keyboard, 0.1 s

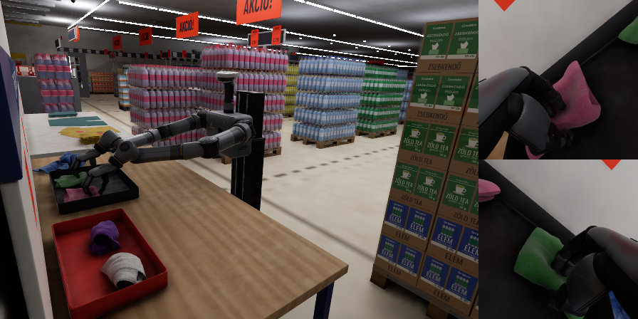R -739 501 1279, -18 97 -14, -77 -22 -60, 31, tips 17 23 123, 26 71 124, 6 70 124, -15 70 121. L -595 502 1099, -17 97 -14, 77 23 60, 29, tips 17 -25 124, 26 -70 125, 6 -70 124, -15 -70 121. Base. Camera 537, 1 29 96, 100 -4 0

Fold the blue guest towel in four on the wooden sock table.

R> d1 r1 w1 z6 thumb 0 -2 0 index 1 2 0 middle 0 2 0 ring 0 1 0 L> d1 r1 w1 z5 thumb 0 1 0 index 1 -2 0 middle 0 -2 0 ring 0 -2 0
